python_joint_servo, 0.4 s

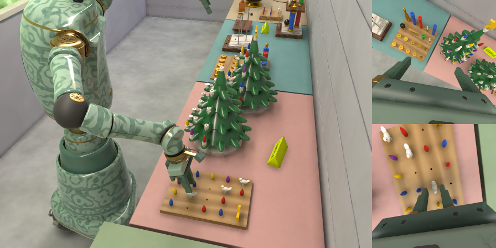R joints 89 82 -109 100 84 -56 60, 458 -505 69, 30 -8 -95, -30 -95 -1, 29. L joints 132 50 -107 95 118 -88 67, 599 278 404, 50 -4 -87, -6 -100 1, 110. Torso joints 288. Base. Camera 399 -1304 901, 5 81 -59, 100 -6 -1
right.servo_j([1.561, 1.426, -1.900, 1.738, 1.471, -0.978, 1.055])
right.gripper.move(0.029)
left.servo_j([2.306, 0.873, -1.866, 1.665, 2.054, -1.529, 1.178])
left.gripper.move(0.110)
torso.move(0.288)
base.move(0.000, 0.000, 0.000)

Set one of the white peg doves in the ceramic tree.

right.servo_j([1.554, 1.421, -1.903, 1.732, 1.459, -0.966, 1.059])
